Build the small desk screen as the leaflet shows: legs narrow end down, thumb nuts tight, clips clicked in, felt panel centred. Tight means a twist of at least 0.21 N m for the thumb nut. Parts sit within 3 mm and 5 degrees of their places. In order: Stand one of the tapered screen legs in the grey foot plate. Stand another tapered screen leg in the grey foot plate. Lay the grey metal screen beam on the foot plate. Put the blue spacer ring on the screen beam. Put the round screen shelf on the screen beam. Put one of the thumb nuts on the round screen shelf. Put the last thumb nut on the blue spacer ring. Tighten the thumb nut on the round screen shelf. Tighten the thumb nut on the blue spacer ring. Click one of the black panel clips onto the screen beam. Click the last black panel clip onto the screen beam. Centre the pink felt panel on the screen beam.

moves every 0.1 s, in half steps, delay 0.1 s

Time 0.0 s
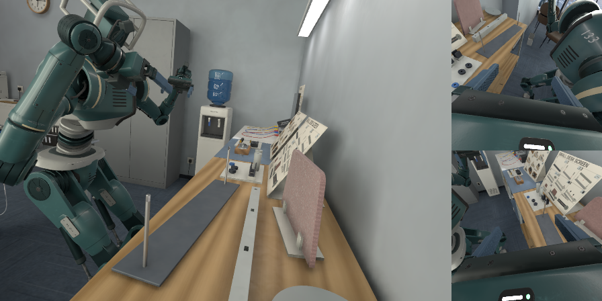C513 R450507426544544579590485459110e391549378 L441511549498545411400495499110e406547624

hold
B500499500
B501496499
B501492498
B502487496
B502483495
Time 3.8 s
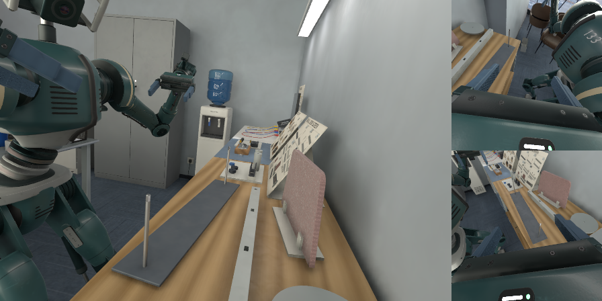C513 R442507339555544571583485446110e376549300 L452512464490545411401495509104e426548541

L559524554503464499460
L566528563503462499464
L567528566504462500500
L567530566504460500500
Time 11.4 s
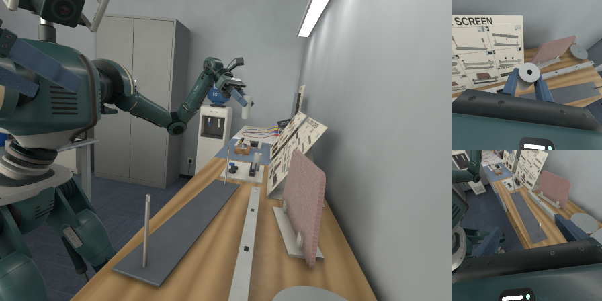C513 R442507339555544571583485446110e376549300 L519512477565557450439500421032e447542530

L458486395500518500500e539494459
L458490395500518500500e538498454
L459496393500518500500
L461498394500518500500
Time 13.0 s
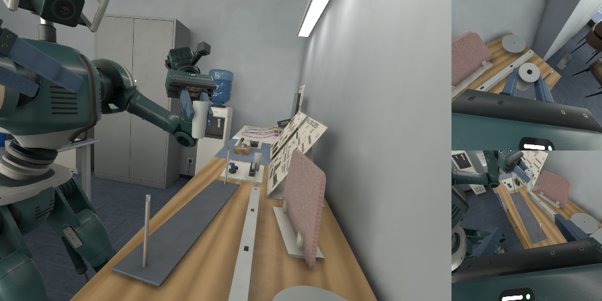C513 R442507339555544571583485446110e376549300 L485518384534558426409500458032e469541476

L468528396498514499500
L468528396498516499500
L469528399500516500500
L469528399500516500500e481502431
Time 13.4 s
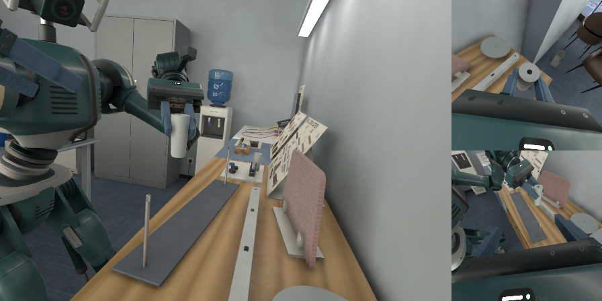C513 R442507339555544571583485446110e376549300 L479524365527558423405500467032e467542466

L473528405498514499500
L480528428498512499500
L488524457500510500500
L496522482499506502500
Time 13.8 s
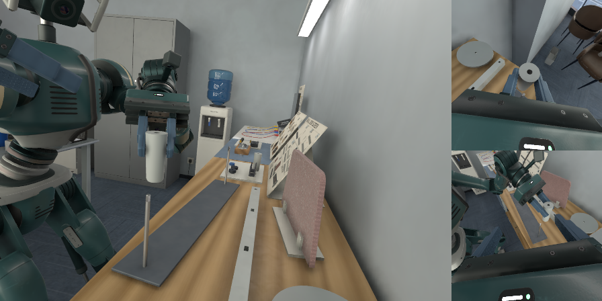C513 R442507339555544571583485446110e376549300 L473530347519557420403501477032e464541453

L500522494
L500518500
L500510500
hold
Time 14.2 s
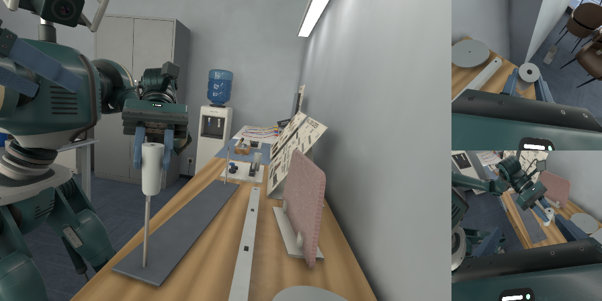C513 R442507339555544571583485446110e376549300 L473534346517557420402500479032e462544452

hold
hold
L495502513
L489504524
L488506527
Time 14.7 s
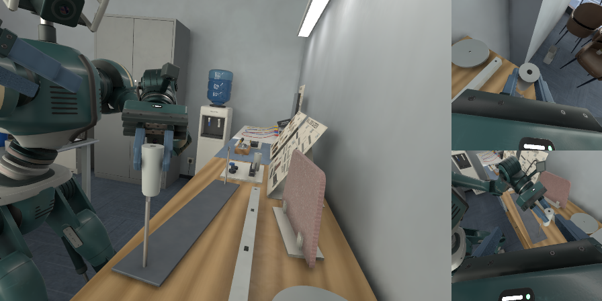C513 R442507339555544571583485446110e376549300 L472534346517557420402500479032e462544453

L490506522
L493508512
L497508503
L500508500
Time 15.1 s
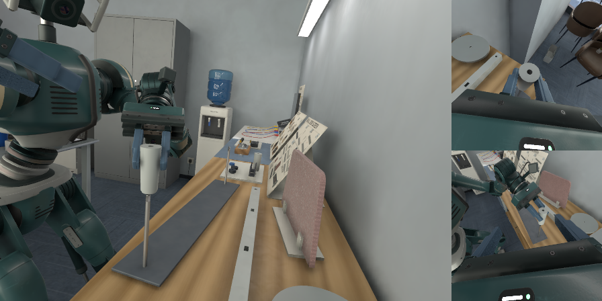C513 R442507339555544571583485446110e376549300 L470536351517557420402500478032e463547457

L500508500
L500508500
L500508500
L500510500
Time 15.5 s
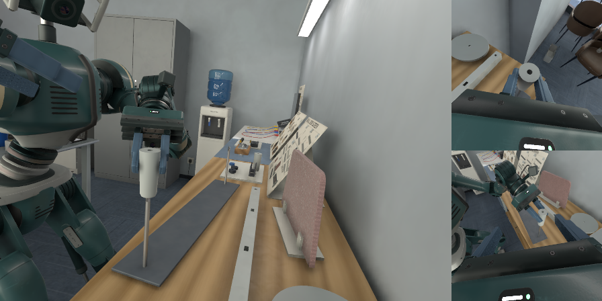C513 R442507339555544571583485446110e376549300 L470537351517557420402500479032e462547457

L500510500
L500506500
hold
hold
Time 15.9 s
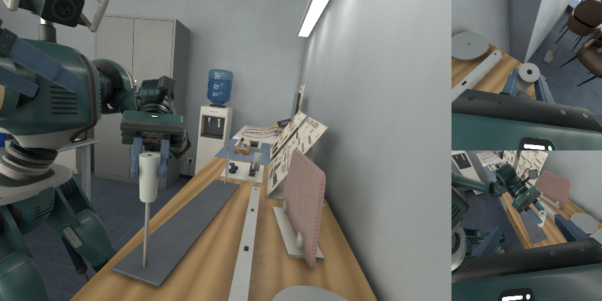C513 R442507339555544571583485446110e376549300 L470539351517557420402500479032e462549458

L500522500
L500544500
L501568503
L500570500
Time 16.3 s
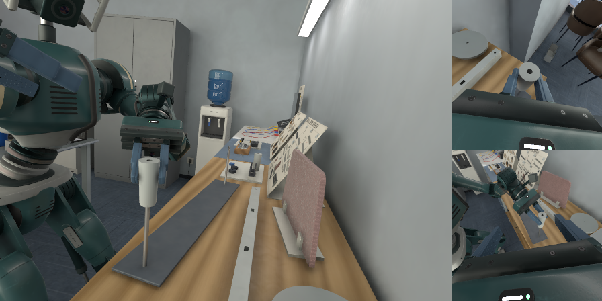C513 R441507339555544571583485446110e376549300 L470545351517557420402500479032e460553460

L500572500
L500572500
L502572501
L502570501
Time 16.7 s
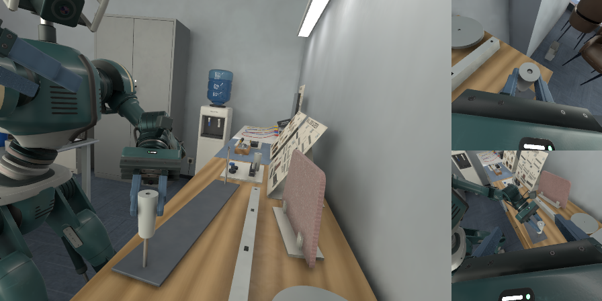C513 R441507339555544571583485446110e376549300 L470559351517557420402500479032e457558464

L500554500
L500538500
L500528500
L500524500
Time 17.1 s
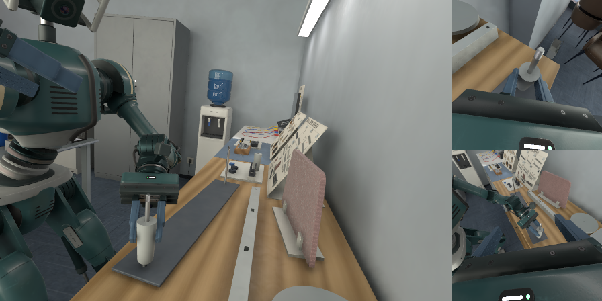C513 R442507339555544571583485446110e376549300 L470570351517557420402500479032e453563466

L500512500
hold
hold
L500510500503500499522
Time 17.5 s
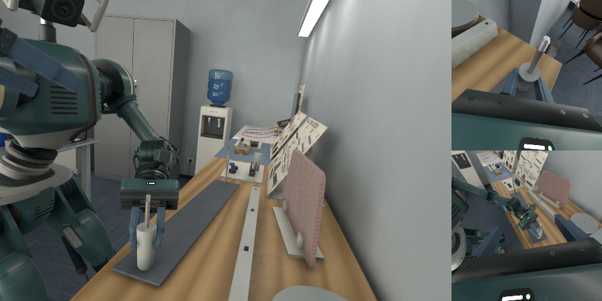C513 R441507339555544571583484446110e376549300 L470573351517556419402500479032e452564467

hold
L501502498502500501500
L500498500
hold
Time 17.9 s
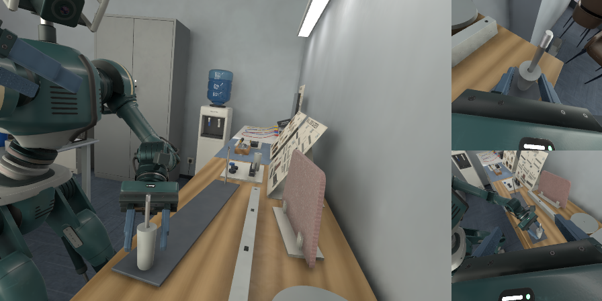C513 R441507339555544571583485446110e376549300 L470574351517557420402500479054e452564467

hold
L499492508
L495476524
L491462535
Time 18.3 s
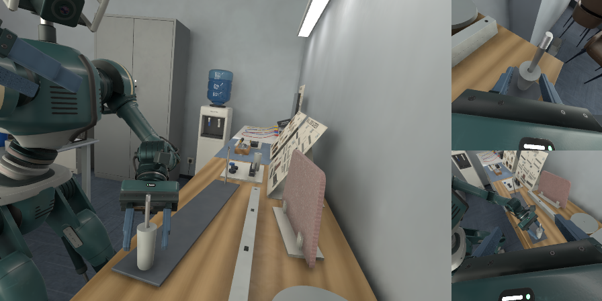C513 R442507339555544571583485446110e376549300 L470573352517558420402500479054e453563468

L489458541
L499458549500496500500
L514460559500486500500
L532462569502476501500
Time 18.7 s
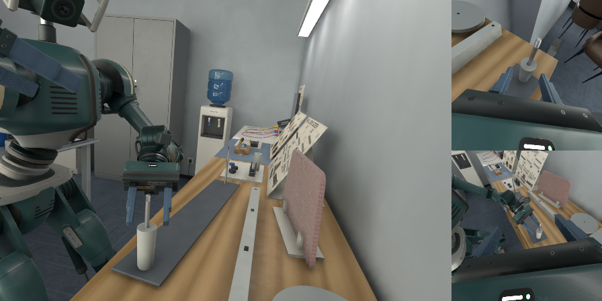C513 R441507339555544571583485446110e376549300 L469565360519557420403500477054e454563473

L548464584504470501500
L557464594504466501500e501498549
L558468596502466501500
L557468598502466501500
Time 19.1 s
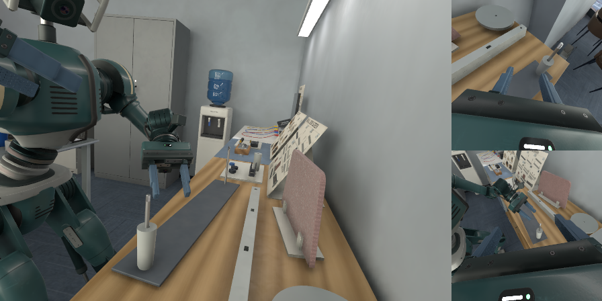C513 R442507339555544571583485446110e376549300 L478557377534559427409500458054e455562483

L558470603504464501500
L555470604503462503500
L553472605503462503500
L548474605504464501500
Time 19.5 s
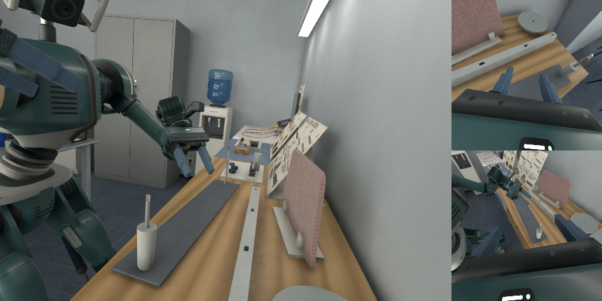C513 R442507339555544571583485446110e376549300 L490550399550561438423500436054e455560494

L547476609504464501500
L542478610501462503500
L542480612501462503500
L538484610501464503500
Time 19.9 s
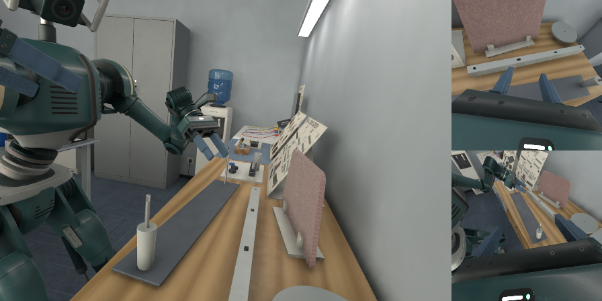C513 R442507339555544571583485446110e376549300 L499545422564562455442500418054e454556505

L537488614503464503500
L532490614503466503500
L532492614501466503500
L530496616501466503500
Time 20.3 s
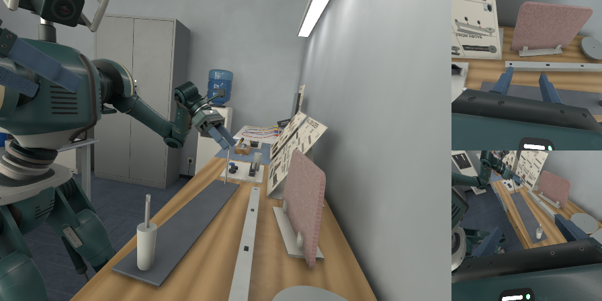C513 R442507339555544571583485446110e376549300 L507542445572564473465500406054e451552517

L528502615501468503500e465490549
L528506615501470503500e461490547
L528508613501470503500e461484547
L528512613501472503500e459480547
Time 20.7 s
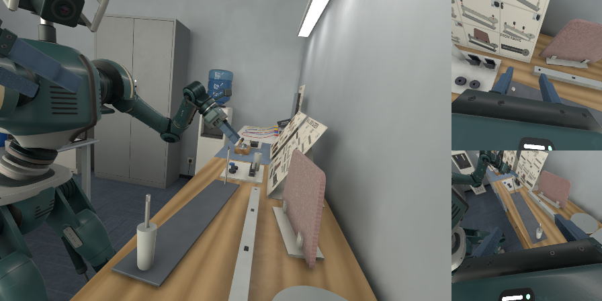C513 R441507339555544571583485446110e376549300 L513542470575566491488500401054e443550528

L529516611499474502500
L531520612499474502500
L532522610501474503500
L532526608501474503500
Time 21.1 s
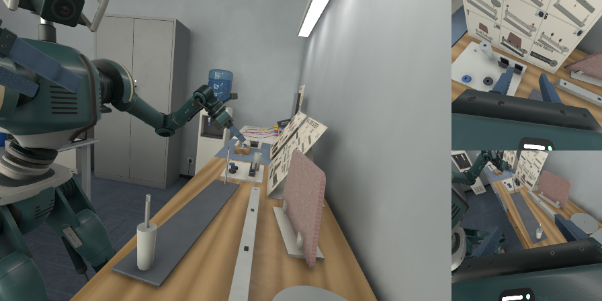C513 R441507339555544571583485446110e376549300 L520546494574567505507499400054e434546538

L533530606499476502500
L535534596499476502500
L534534581499476502500
L529534555499480502500
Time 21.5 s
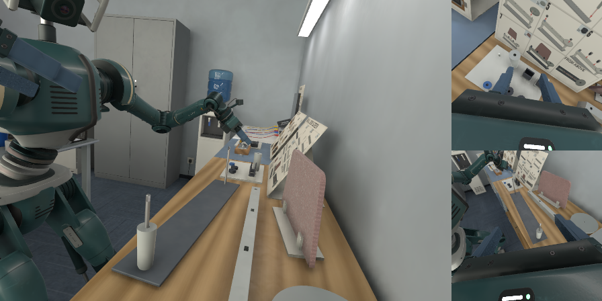C513 R441507339555544571583485446110e376549300 L527552516570569518525500403054e429544542

L524532528
L516526508
L510516502
L504508500
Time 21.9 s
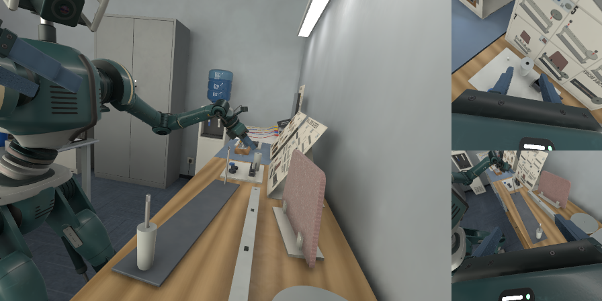C513 R442507339555544571583485446110e376549300 L532559524568570524533500406054e431546540

hold
hold
L509516503
L519532507
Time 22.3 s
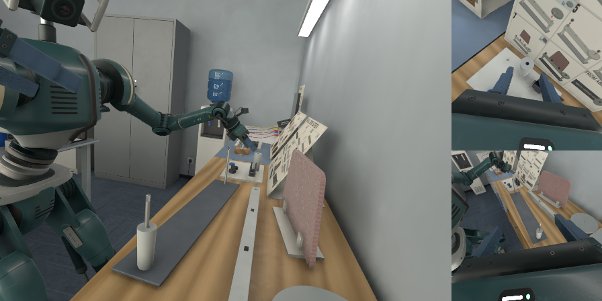C513 R442507339555544571583485446110e376549300 L533560524568569524533500406054e431546540

L524542509
L526538510
L525536507
L524528509
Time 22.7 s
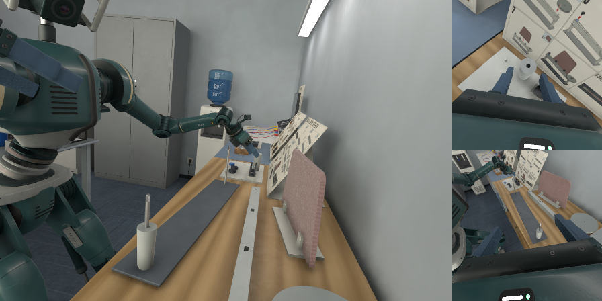C513 R442507339555544571583485446110e376549300 L537567525568570524533500406054e432549537

L522524508
L519518507
L511512504
L506506502
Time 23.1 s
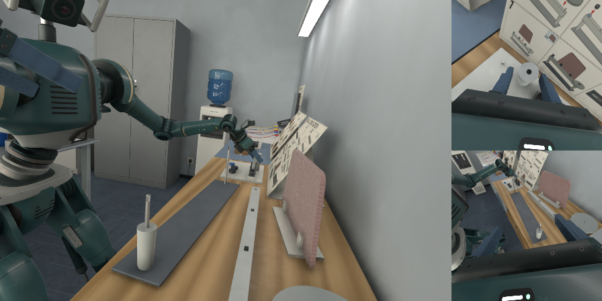C513 R442507339555544571583485446110e376549300 L542573527568570524533500406054e435550535

hold
hold
L500500500500500500493
hold
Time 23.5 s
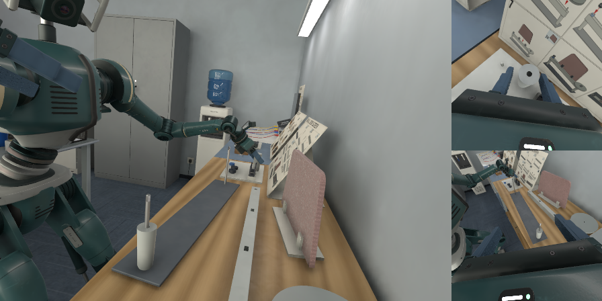C513 R442507339555544571583485446110e376549300 L543574527568569524533500406054e435550534

L500500500500500500493
L500500500500500500493
L500500500500500500493
L500500500500500500493
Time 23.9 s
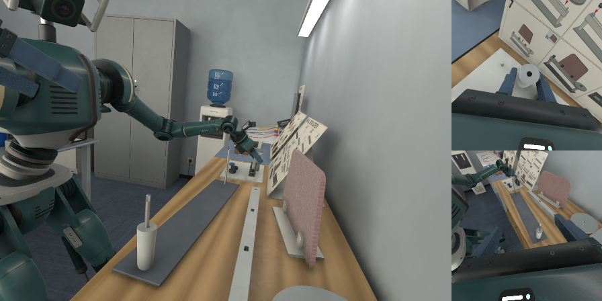C513 R442507339555544571583485446110e376549300 L543574527568569524533500406040e435550534

L500500500500500500493
L500500500500500500493
hold
L500500500500500500493
L500500500500500500504
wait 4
L500480500
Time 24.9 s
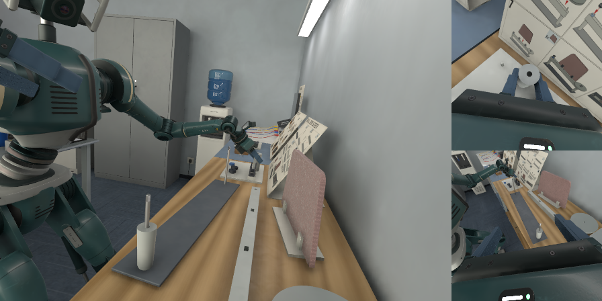C513 R442507339555544571583485446110e376549300 L543574527568569524533500406032e435551534

L500458500
L499444497
L495444492500504500500
L486440474500510500500
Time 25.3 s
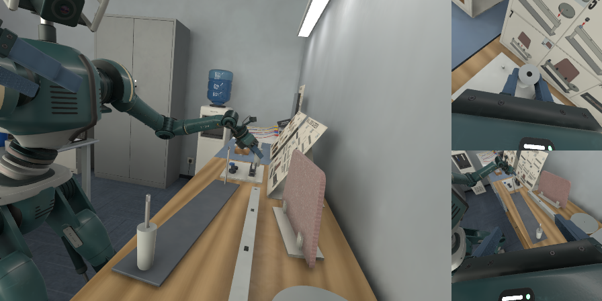C513 R442507339555544571583485446110e376549300 L543567527568570524533500406032e436548535

L477436453500516500500
L466438432500522500500
L460440419500526500500e500492504
L458446412500528500500
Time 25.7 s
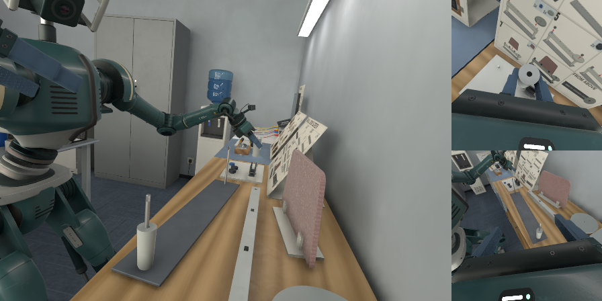C513 R442507339555544571583485446110e376549300 L538554518570569516523500403032e436545537

L457450409500530500500
L453452408500530500500
L453456408500530500500
L453456403500532500500
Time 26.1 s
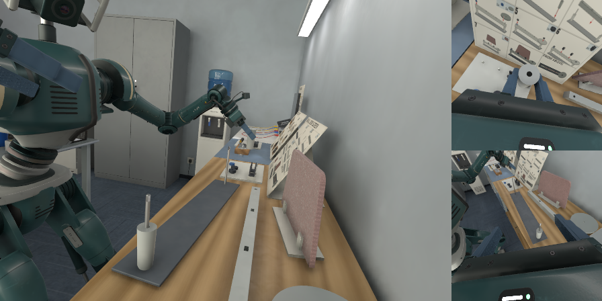C513 R442507339555544571583485446110e376549300 L529543500572569502503500400032e438543537

L450458405500532500500
L451458409500530500500
L455462419500526500500
L467476441499522502500
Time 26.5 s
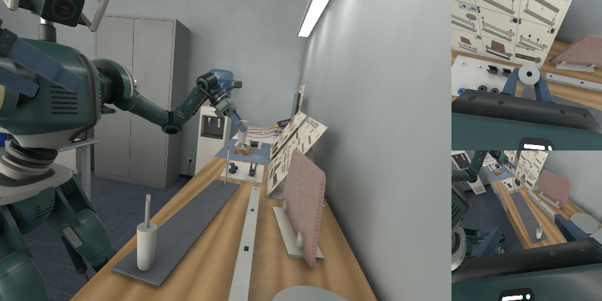C513 R442507339555544571583485446110e376549300 L518534480571569486481501402032e443542534

L479492464499514502500
L491510484500508500500e498512495
L498520495
L500518500
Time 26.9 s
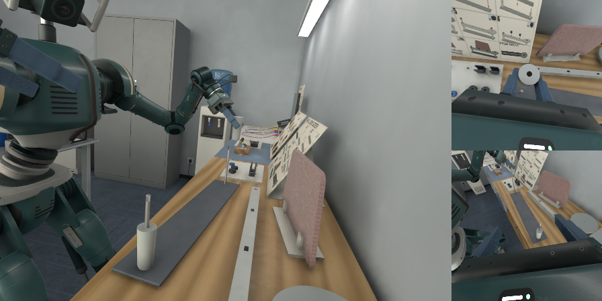C513 R442507339555544571583485446110e376549300 L513531471568570478470501405032e446542531

L501508503
L500502500
hold
hold
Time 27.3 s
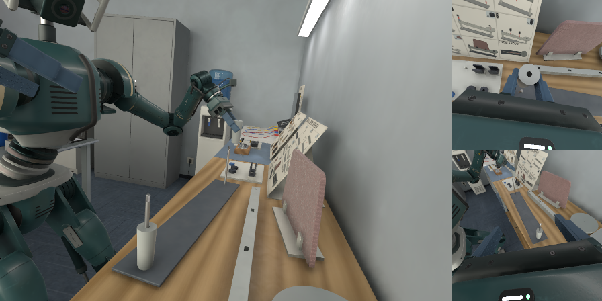C513 R442507339555544571583485446110e376549300 L513534471569569478469501405032e444543532

L490504503
L481506506
L476508506
L479508505
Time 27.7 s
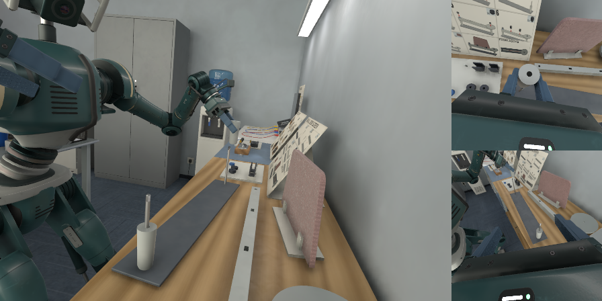C513 R442507339555544571583485446110e376549300 L511535472569569478469500405032e442544533

L489508502
L497506501
L500506500
L500508500
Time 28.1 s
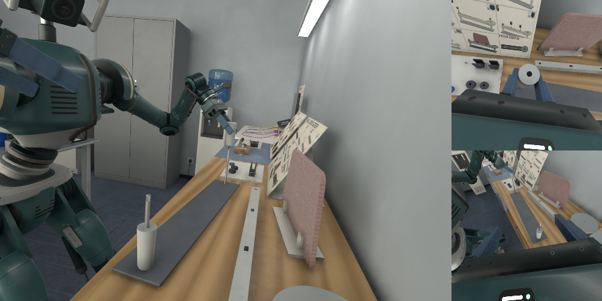C513 R442507339555544571583485446110e376549300 L509537472568570478469500405032e440544535

L500508500
L500508500
L500510500
L500512500
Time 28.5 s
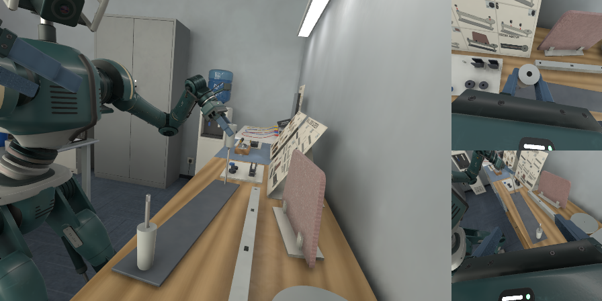C513 R441507339555544571583485446110e376549300 L509539472569570478469500405032e439545535

hold
hold
hold
L500522500
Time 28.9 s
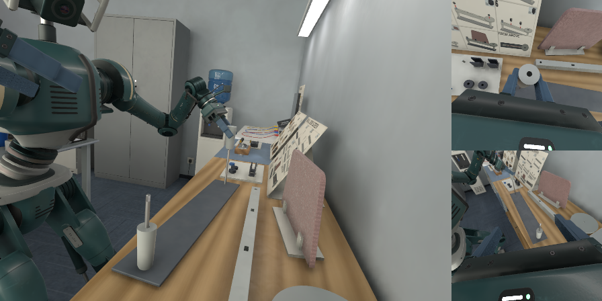C513 R442507339555544571583485446110e376549300 L509540472569569478469500405032e438545536

L500544500
L500564500
L502570501
L500572500
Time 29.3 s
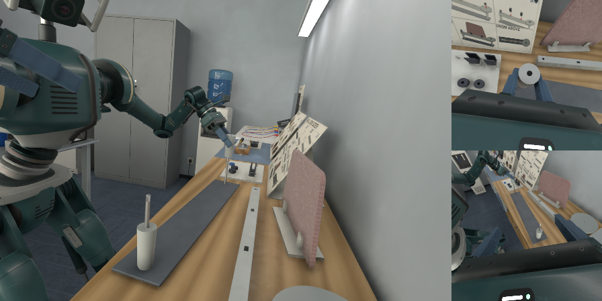C513 R442507339555544571583485446110e376549300 L509550472568570478469500405032e434548537

L500572500
L502572501
L502568501
L502554501
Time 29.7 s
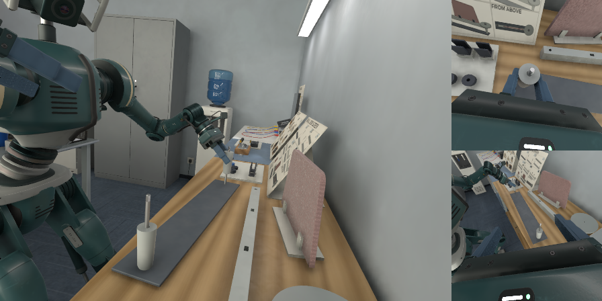C513 R441507339555544571583485446110e376549300 L508567472569569478469500405032e424554538

L502538501
L502528501
L502524501
L502514501
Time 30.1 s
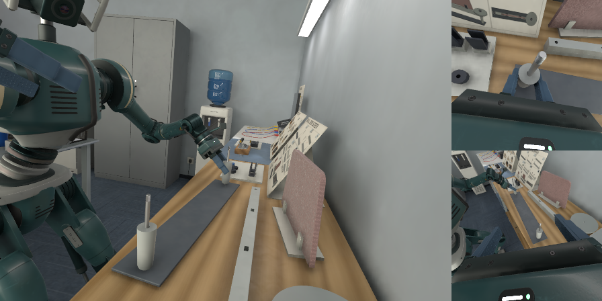C513 R441507339555544571583485446110e376549300 L508573472569569478469500405032e422555537

hold
hold
L503504499e506490507
Le515464523
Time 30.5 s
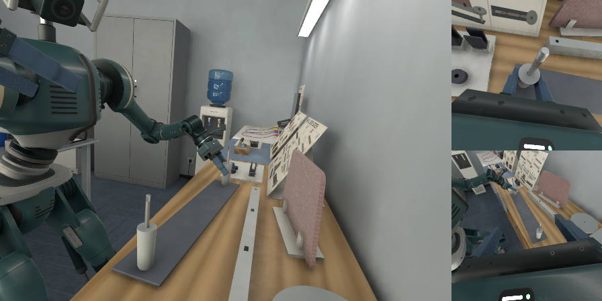C513 R441507339555544571583484446110e376549300 L508574472569569478469500405032e421556537

Le522442532
Le523436530
Le523438525
L504502501e520444520
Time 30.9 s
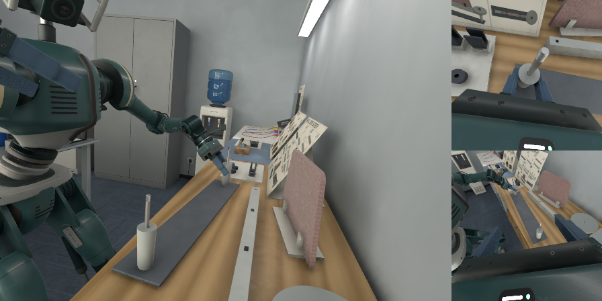C513 R441507339555544571583484446110e376549300 L508574472569569478469500405032e424546543

Le520448514
Le517454511
Le516458508
L504502500500498500500e517460506
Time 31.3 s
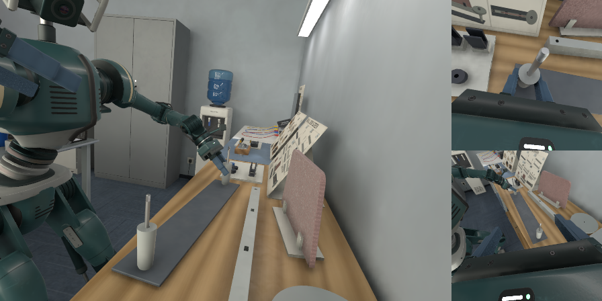C513 R441507339555544571583484446110e376549300 L508574472568569478469500405032e428534547

Le516466504
Le515470501
Le512472502
Le513472500
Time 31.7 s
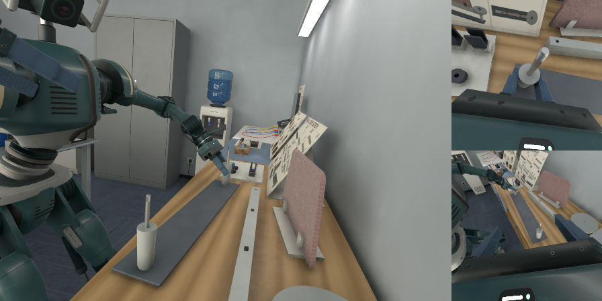C513 R441507339555544571583484446110e376549300 L508574472569569478469500405032e431525548

L504502501
hold
hold
L504502501500500500522
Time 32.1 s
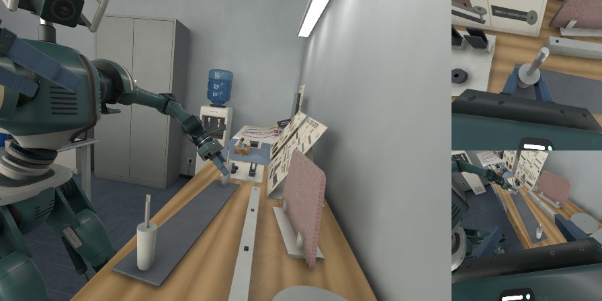C513 R441507339555544571583484446110e376549300 L508574472569569478469500405032e432523548

hold
hold
hold
R504502501499502502460 L497496501
